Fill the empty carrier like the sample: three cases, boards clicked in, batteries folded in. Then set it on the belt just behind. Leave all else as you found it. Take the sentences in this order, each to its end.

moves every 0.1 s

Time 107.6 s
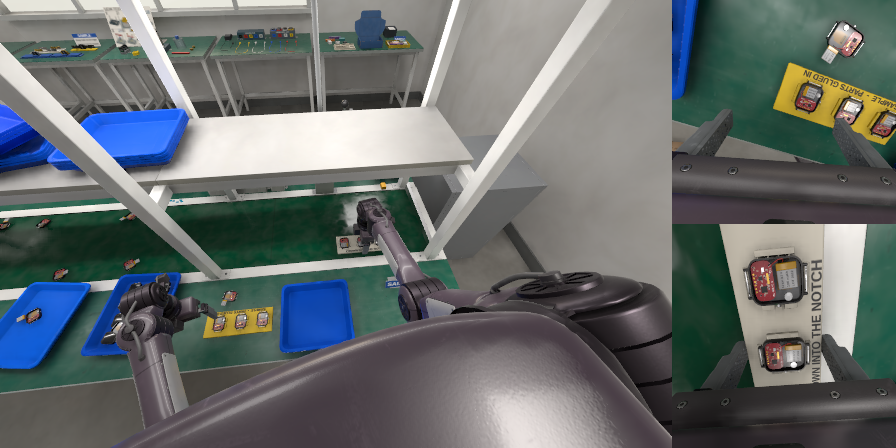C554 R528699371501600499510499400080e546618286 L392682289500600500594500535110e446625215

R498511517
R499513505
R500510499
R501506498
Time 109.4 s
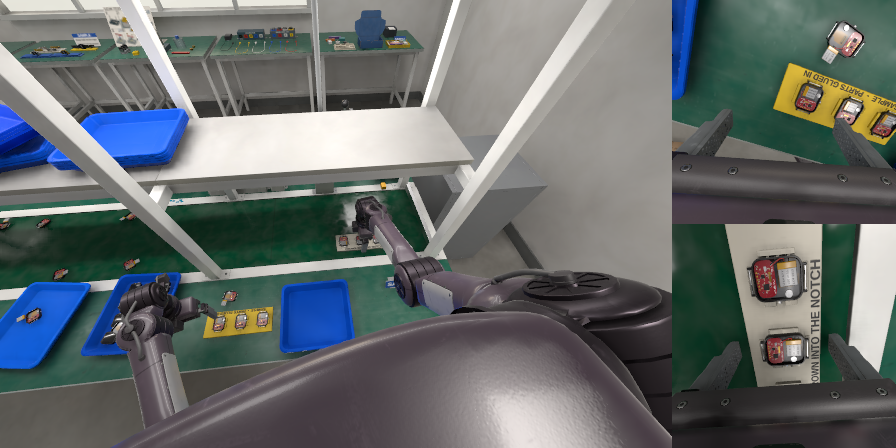C554 R527701376500600500510500400096e545613293 L392682289500600500594500535110e446625215

R502472481
R504478464
R506487452
R506493447
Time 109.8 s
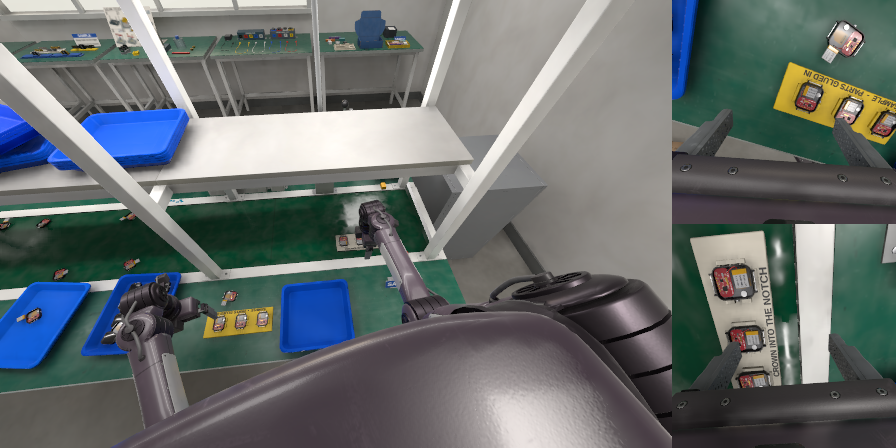C554 R529694363500600500510500400096e548622275 L392682289500600500594500535110e446625215

R505493446
R505488447
R505483449
R506481453
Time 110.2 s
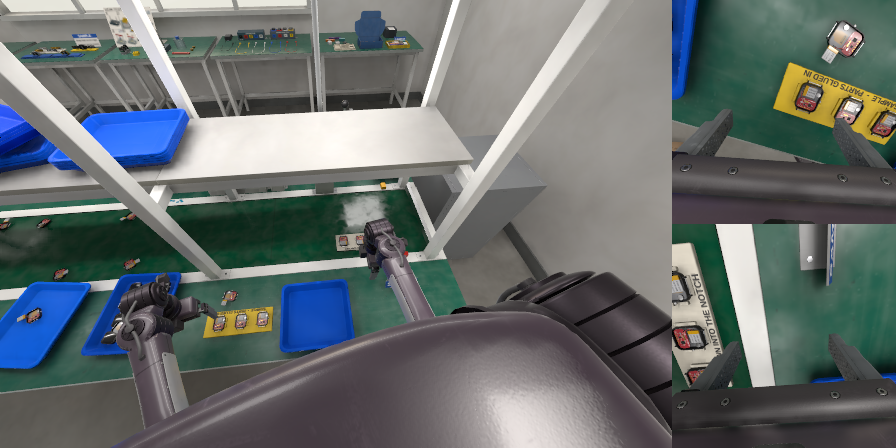C554 R531689341500600500510500400096e552625252 L392682289500600500594500535110e446625216

R505484462
R503488473500500500500
R501494486
hold
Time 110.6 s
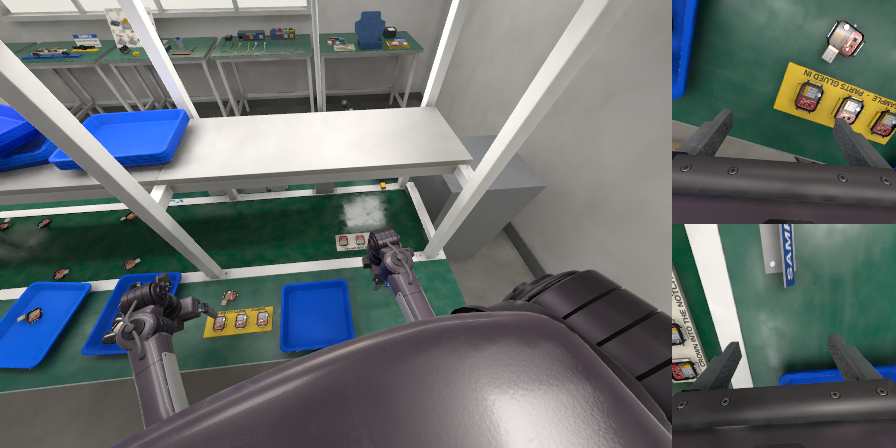C554 R532683329500600501510500400096e554624241 L392682289500600500594500535110e445625216

hold
hold
R501499499
hold
